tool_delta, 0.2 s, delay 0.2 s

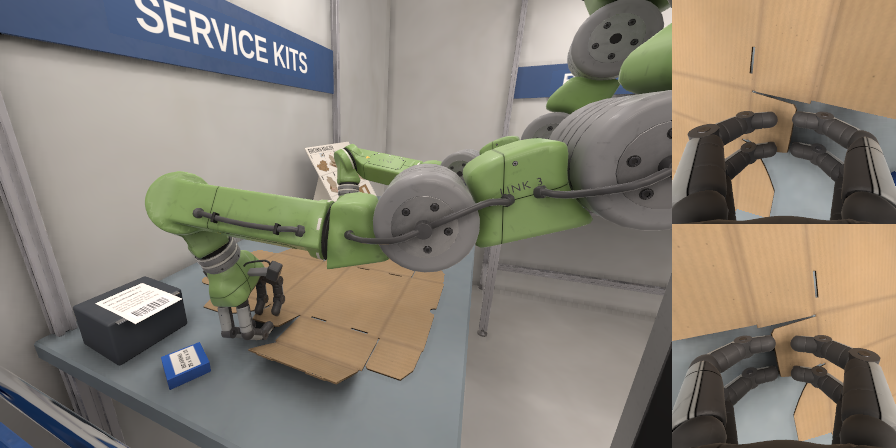R 26 330 781, -4 92 -39, -54 -35 -76, 14, tips 19 -16 131, 18 15 131, -18 15 130, -18 -15 131. L -129 330 464, 29 92 27, -27 35 -90, 14, tips 19 15 131, 18 -15 131, -18 -15 130, -18 15 131. Base. Camera 1207, 0 31 95, 100 2 0

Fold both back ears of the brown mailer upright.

R505508495501513494486t499505497i500500500m500500500r500500500 L503491495499512506486t499495497i500500500m500500500r500500500 B500500500
